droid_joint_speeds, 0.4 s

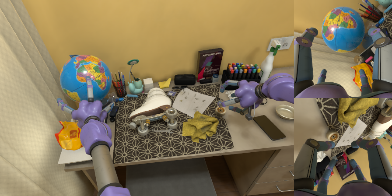R joints -5 53 98 58 -54 29, 640 -552 131, 70 -4 -71, 71 -6 70, 78, tips 0 -49 179, 49 0 179, 0 49 179, -49 0 179. L joints 56 -13 25 123 2 -66, 996 42 248, 97 -18 -18, -24 -88 -41, 195, tips 0 110 179, 110 0 179, 0 -110 179, -110 0 179. Camera 318 123 759, 64 -39 -66, -59 -80 -10

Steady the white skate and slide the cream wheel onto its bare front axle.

[0.20, -0.10, -0.16, 0.25, -0.34, -0.09, 0.60, 0.000, 0.000, 0.000, 0.000, 0.000, 0.000, 0.000, 0.000, 0.000, 0.000, 0.000, 0.000, -0.07, 0.01, 0.00, -0.26, -0.20, 0.28, 0.00, 0.000, 0.000, 0.000, 0.000, 0.000, 0.000, 0.000, 0.000, 0.000, 0.000, 0.000, 0.000]
